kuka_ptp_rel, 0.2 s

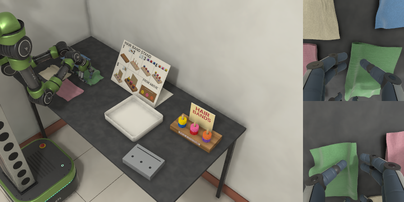R joints -22 3 100 -17 -64 -155, 535 -73 825, 4 0 -100, -100 2 -4, 28, tips 0 -23 146, 12 22 147, -12 22 147. L joints -24 6 97 -17 -64 -155, 544 48 825, 3 0 -100, 100 -3 3, 27, tips 0 22 146, 12 -21 147, -12 -22 147. Torso joints 635. Base. Camera -388 -1565 2214, 52 50 -69, 69 -73 0

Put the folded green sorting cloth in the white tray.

R: PTP_REL {A1 -0.42, A2 -0.90, A3 -0.87, A4 -1.98, A5 2.81, A6 2.22}
R: GRIP(27.2)
L: PTP_REL {A1 -0.19, A2 -0.93, A3 -0.83, A4 -0.77, A5 3.47, A6 0.47}
L: GRIP(26.9)
